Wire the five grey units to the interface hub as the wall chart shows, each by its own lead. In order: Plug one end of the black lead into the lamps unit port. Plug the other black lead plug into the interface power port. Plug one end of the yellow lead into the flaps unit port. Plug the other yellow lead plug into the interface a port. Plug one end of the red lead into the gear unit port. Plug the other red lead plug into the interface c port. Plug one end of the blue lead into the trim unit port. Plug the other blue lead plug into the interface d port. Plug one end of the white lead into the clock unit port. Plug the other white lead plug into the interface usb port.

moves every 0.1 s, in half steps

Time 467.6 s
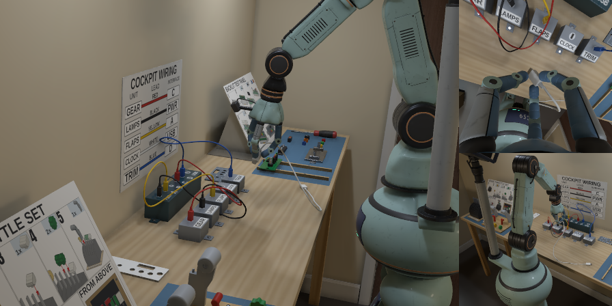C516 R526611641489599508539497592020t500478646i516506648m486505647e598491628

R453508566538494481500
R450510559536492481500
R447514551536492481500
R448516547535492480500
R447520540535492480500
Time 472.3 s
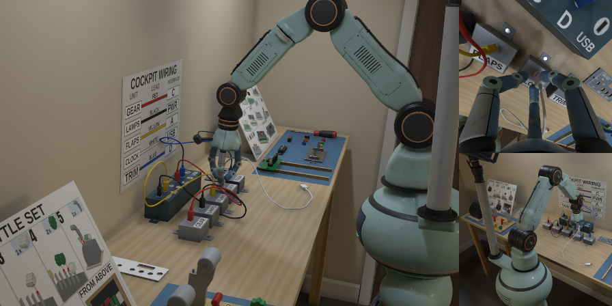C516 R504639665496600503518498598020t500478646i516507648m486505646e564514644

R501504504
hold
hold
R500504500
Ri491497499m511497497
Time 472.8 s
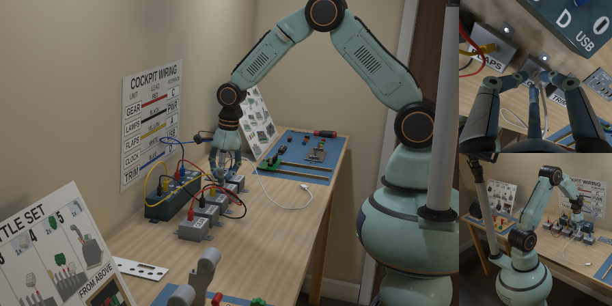C516 R504640666496600503518498598020t500478646i516507648m487504646e564514644

Ri484493492m517494491
Ri483493491m516495491
Rm514498492
R500502500m513501494
Rm512503495
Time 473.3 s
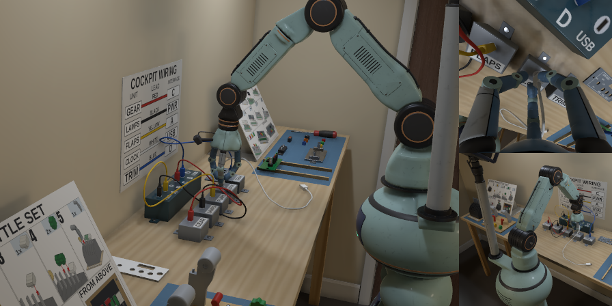C516 R504640666496600503518498598016t500478646i514505647m490499644e564515644

hold
hold
hold
hold
hold
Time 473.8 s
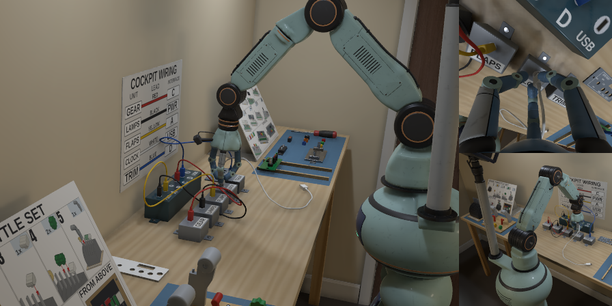C516 R504640666496600503518498598016t500478646i514505647m489500644e564515644

hold
hold
hold
hold
hold
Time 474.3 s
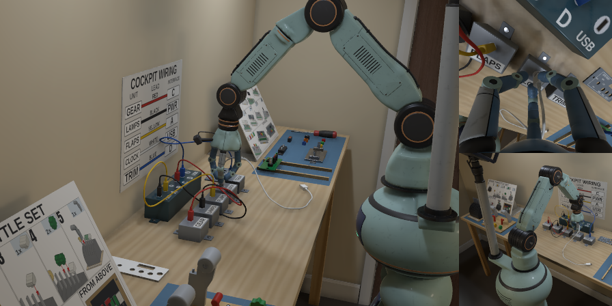C516 R504640666496600503518498598016t500478646i514505647m489500644e564515644

hold
hold
R503502501498500505500
R504502500498500512500
R503502501
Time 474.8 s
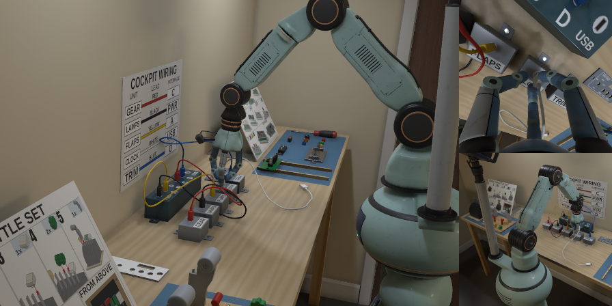C516 R505640666491600502518499598017t500478646i515504647m488501644e565514645

R503504501499500503500
R501506502
R503506501
R500508500
hold
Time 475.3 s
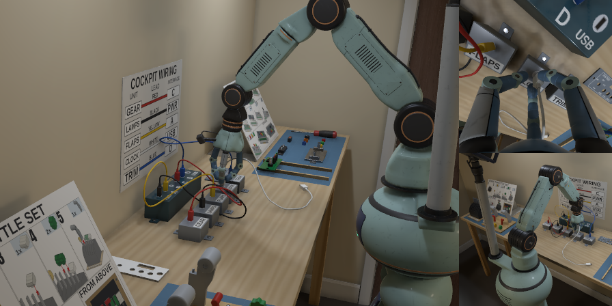C516 R505640666491600502518500598018t500478646i516504647m488500644e565513645

R498510501
R498510501
R500512500
hold
R500510500
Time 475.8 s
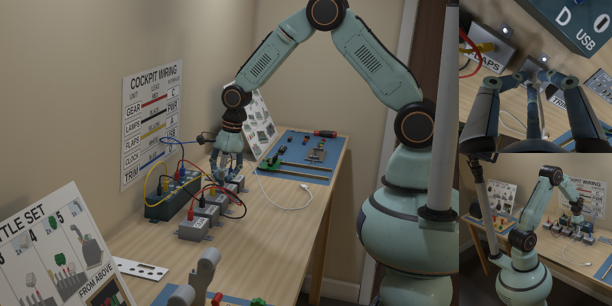C516 R505641666491600502518500598018t500478646i516503646m488500643e565514645

hold
hold
R501508502497496499500
R499508503496492500500
R499510503496492500500
R501510502
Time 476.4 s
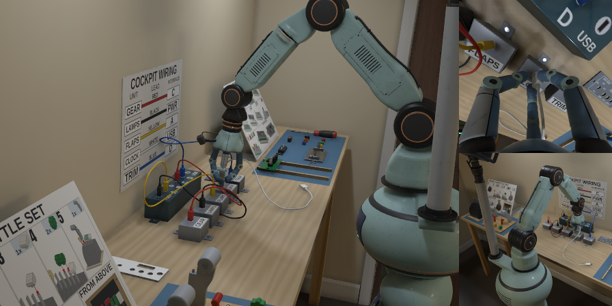C516 R505641666491600499513502599018t500478646i516503646m488499643e565514646

R502512499499500498500
R502512499
R500512500
R498512501
R496514501
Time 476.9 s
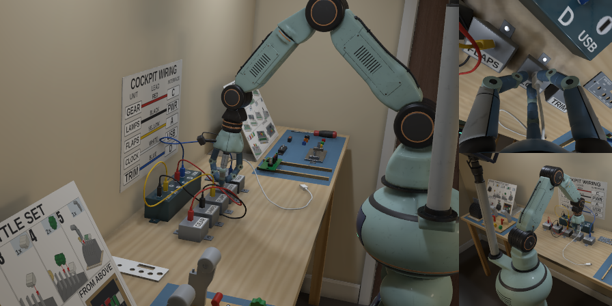C516 R505642667491600499513502599018t500478646i516502646m488499643e565515646

hold
R498512501
R502506499
R502506499
hold
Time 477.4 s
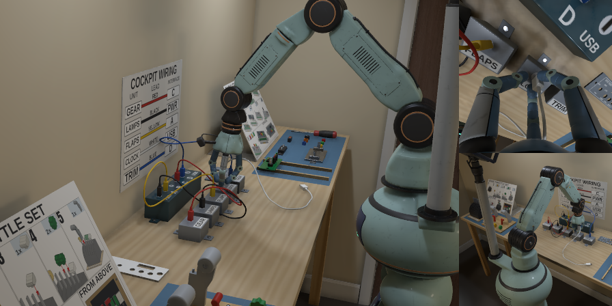C516 R505643667491600499513502599018t500478646i515503646m487500644e564515646

hold
Ri482496491m518497490
hold
hold
Rm517499491
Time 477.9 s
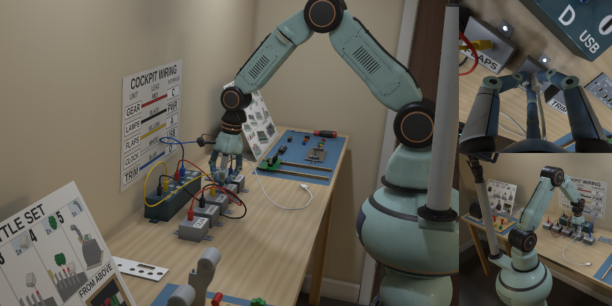C516 R505643667491600499513502599018t500478646i516502646m488499643e564515646

hold
hold
Rm517500492
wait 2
R501506502
R501506504
R502506506
R502506506
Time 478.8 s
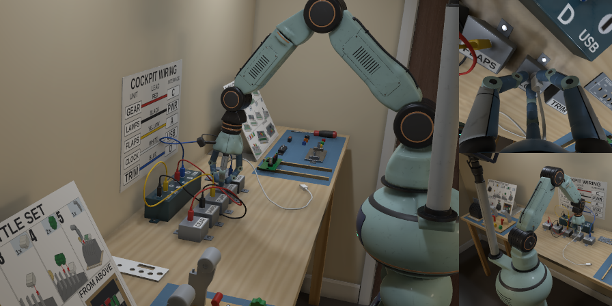C516 R505643667491600499513502599018t500478646i516501645m488498643e564515647

R501506504
hold
hold
hold
hold
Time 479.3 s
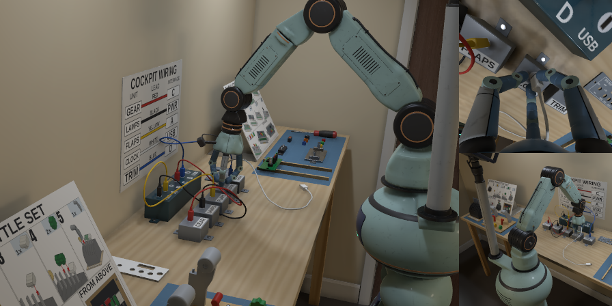C516 R505643668491600499513502599018t500478646i516501645m488497642e564516647

R499506498
R500506494
R499506492
R498508490
R498508490
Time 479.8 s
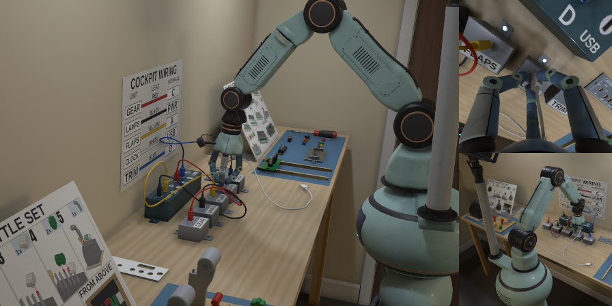C516 R505643667491600499513502599018t500478646i516501645m488498642e564516646

R501508491
hold
R500506496
hold
hold
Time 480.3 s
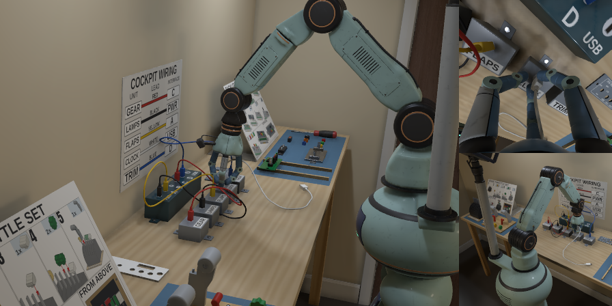C516 R505644666491600499513502599018t500478646i516502645m488499643e564515646

hold
hold
R499506503498500494500
R499506507496500491500
R496506506496500484500
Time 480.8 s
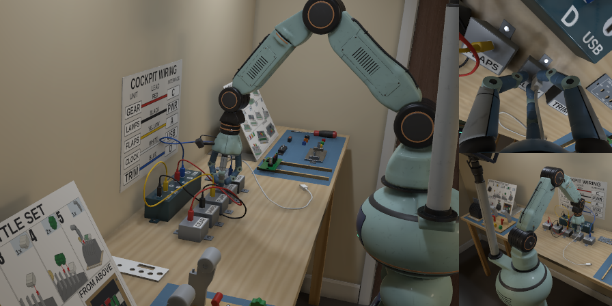C516 R504644666494600498513503599018t500478646i516502645m488498642e563517647

R493506505494500481500
R493508503494500481500
R494508502495500483500
hold
R498508501498500494500
